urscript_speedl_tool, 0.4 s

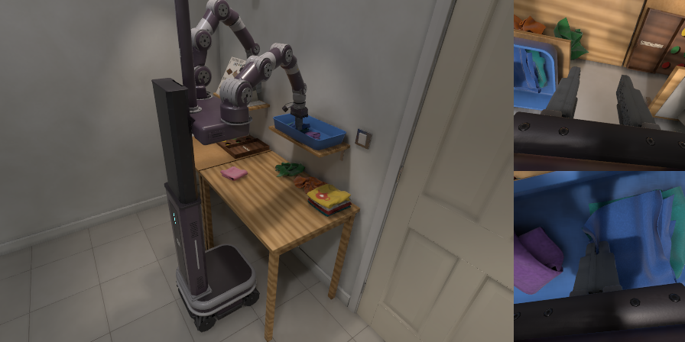R 252 597 1526, 9 100 5, -54 1 84, 3. L 6 422 1665, 11 99 6, -55 1 84, 47. Base. Camera 951, 1 50 86, 100 -2 0

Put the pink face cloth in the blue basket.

speedl(in_tool([-0.017, 0.027, -0.115, -0.03, -0.04, 0.00]), a=5) # right
rq_move(255) # right
speedl(in_tool([0.000, 0.000, 0.000, 0.00, 0.00, 0.00]), a=5) # left
rq_move(127) # left
set_base([0.000, 0.000, 0.000])
